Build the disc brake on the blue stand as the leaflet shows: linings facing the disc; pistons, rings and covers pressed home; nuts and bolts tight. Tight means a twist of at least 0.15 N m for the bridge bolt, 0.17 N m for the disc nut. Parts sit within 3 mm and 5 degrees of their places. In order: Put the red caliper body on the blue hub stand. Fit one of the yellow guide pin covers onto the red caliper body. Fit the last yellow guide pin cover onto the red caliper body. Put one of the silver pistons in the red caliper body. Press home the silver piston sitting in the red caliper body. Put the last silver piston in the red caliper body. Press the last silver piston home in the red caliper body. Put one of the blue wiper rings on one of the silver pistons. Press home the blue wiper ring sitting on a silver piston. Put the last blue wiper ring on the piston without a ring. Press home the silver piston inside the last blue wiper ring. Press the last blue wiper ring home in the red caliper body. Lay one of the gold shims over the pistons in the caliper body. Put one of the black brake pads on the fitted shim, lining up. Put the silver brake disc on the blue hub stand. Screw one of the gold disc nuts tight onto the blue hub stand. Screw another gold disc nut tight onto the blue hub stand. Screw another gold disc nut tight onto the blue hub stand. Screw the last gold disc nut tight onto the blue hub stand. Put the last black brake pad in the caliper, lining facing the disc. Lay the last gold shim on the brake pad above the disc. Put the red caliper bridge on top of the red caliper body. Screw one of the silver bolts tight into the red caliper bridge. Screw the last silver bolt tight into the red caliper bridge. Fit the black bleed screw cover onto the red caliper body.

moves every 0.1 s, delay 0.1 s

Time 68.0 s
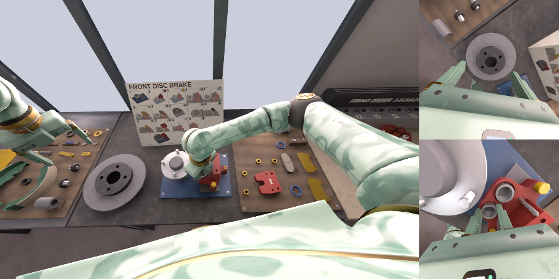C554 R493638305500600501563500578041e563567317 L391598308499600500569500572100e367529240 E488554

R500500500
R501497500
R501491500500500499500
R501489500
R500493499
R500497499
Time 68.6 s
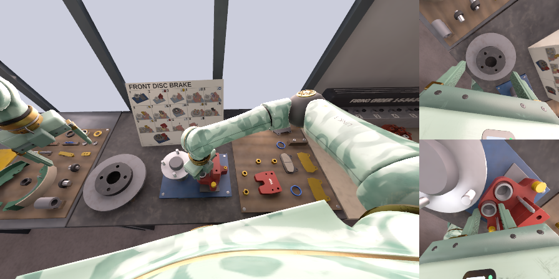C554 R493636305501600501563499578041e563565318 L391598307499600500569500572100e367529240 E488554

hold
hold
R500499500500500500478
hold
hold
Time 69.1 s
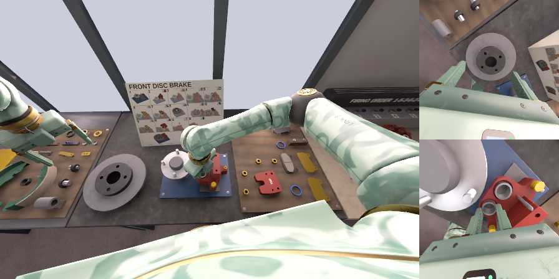C554 R493635305501600501563499578030e563564318 L391598308499600500569500572100e367529240 E488554

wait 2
R500503499
R500506499
R501507500
R501507500
R501510500
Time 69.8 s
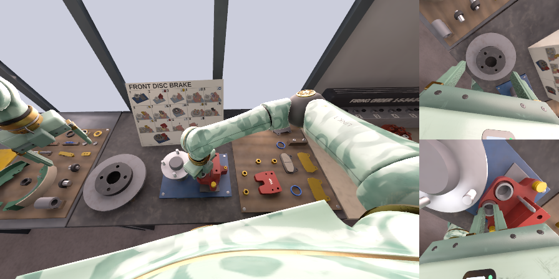C554 R493636305501600501563499578019e562565318 L391598308499600500569500572100e367529241 E488554

R501512500
R501513500
hold
hold
R501503500
R501496500
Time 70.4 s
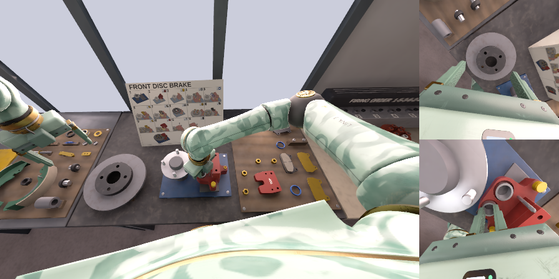C554 R493636306500600501563499578019e562565318 L391598308499600500569500572100e367529241 E488554

R501494500
hold
hold
R500499500
R500499500
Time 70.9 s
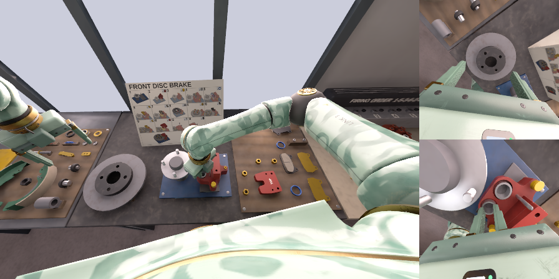C554 R493635305501600501563499578019e562564318 L391598308499600500569500572100e367529241 E488554

hold
R500497499
R500483499
R501468500
R506460500
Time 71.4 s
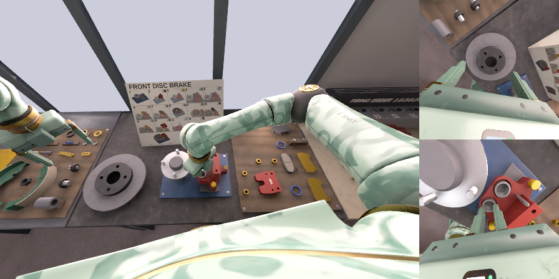C554 R493630305501600501563499578019e563562319 L391598307500600500569500572100e367529240 E488554

R514461500500500500535
R531476499e531484500
R548493499e548498493
R558507498
R562515498
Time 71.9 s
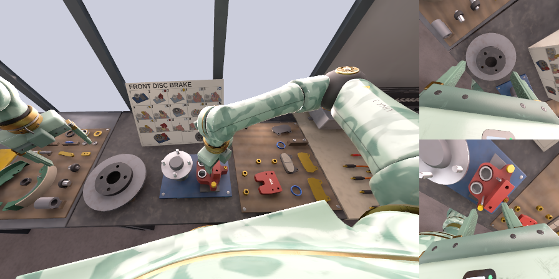C554 R508618305500600501563499578054e576552320 L391598307500600500569500572100e367529240 E488554

R562518497
R561518497
R561518496
R561518495
R560518493
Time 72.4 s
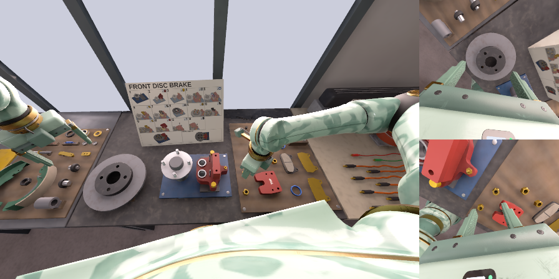C554 R541627303500600500563500578054e608555303 L391598307500600500569500572100e367529240 E488554

R560518491
R559517488500500500500
R559517485
R558516482
R555516481
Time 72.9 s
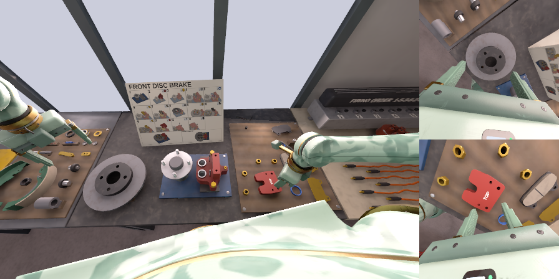C554 R573637297500600500563500578054e631549275 L391598307500600500569500572100e367529240 E488554

R543518484
R530518489
R515512494
R505504498500501500500
R500500500
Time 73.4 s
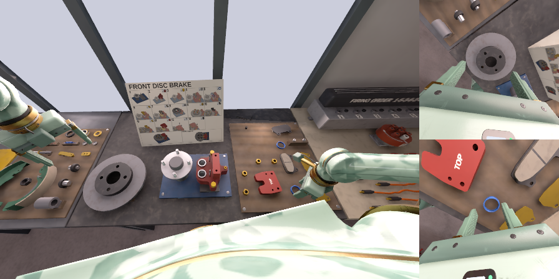C554 R590645291500600500563500578054e636543260 L391598307500600500569500572100e367529240 E488554

hold
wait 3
R499500501
hold
R500500500
hold
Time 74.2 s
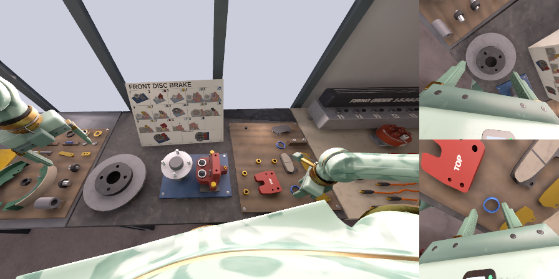C554 R589645291500600500563500577054e636543261 L391598307499600500569500572100e367529240 E488554

hold
hold
R500500500
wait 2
R502506500
R503511501500499500500
R503514501
R502514501
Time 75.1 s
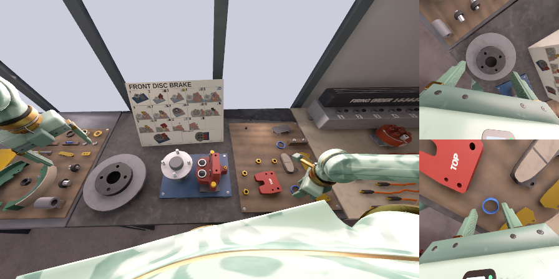C554 R590646292500600500563500577054e636544262 L391598308499600500569500572100e367529240 E488554

R501510501
hold
R500501500
R500500500500500500460
R500500499500500500460
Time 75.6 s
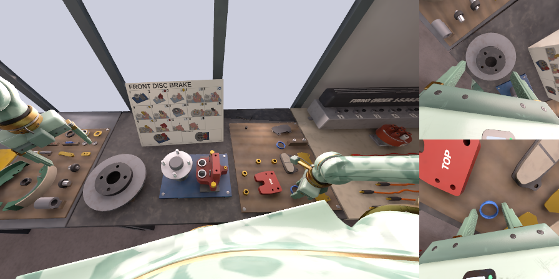C554 R591651292500600500563500578054e635546264 L391598307499600500569500572100e367529240 E488554

R500499500500500500461
hold
hold
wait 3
R490489502500496500500
R478478505500490500500
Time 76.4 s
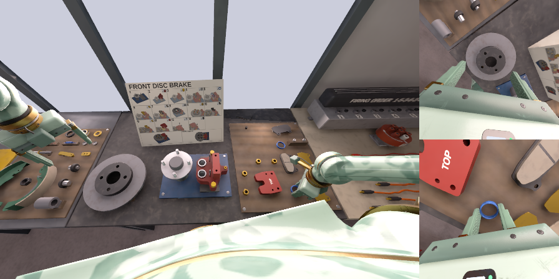C554 R591651292500600500563500578039e635546264 L391598307499600500569500572100e367529240 E488554

R463475509500484500500
R451478512500479500500
R445480513500476500500e482517542
R445480513500475500500e476515547
R445480514500475500500e470512550
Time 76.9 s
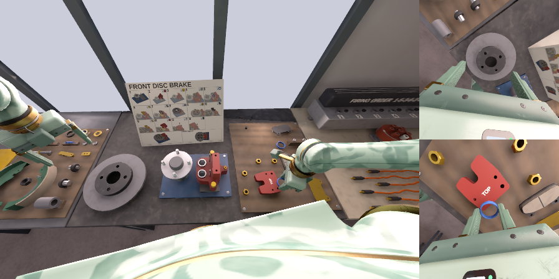C554 R570640297500600500536500593039e631551276 L391598307499600500569500572100e367529240 E488554

R445480513500476501500
R445480514500476501500
R445480514500476500500
R445479514500476500500
R445479513500476501500
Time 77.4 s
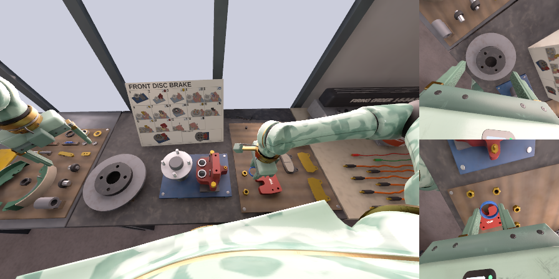C554 R541629305500600500492500600039e611555301 L391598307499600500569500572100e367529240 E488554

R445480513500476501500
R445480514500476501500
R445479514500476501500
R445481514500476501500
R449488513501478501500
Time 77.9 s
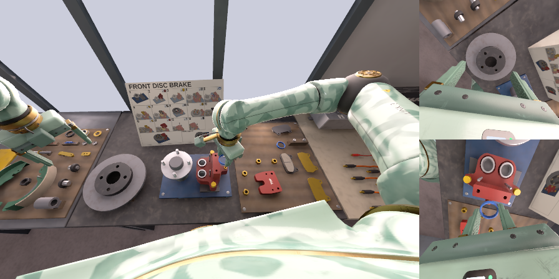C554 R511618312500600499450501586039e583552318 L391598307499600500569500572100e367529240 E488554

R456499511501481501500
R473518506501488501500
R490535502
R500540501
R502536500
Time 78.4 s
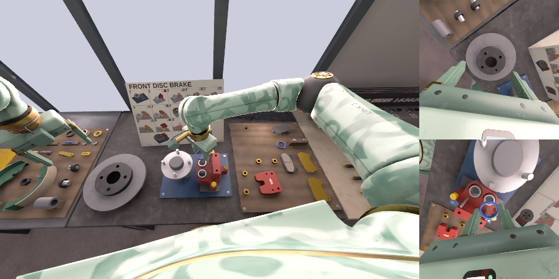C554 R492622317500600500428500569039e565556320 L391598307499600500569500572100e367529240 E488554

R502522499
R501508499
hold
hold
hold
hold
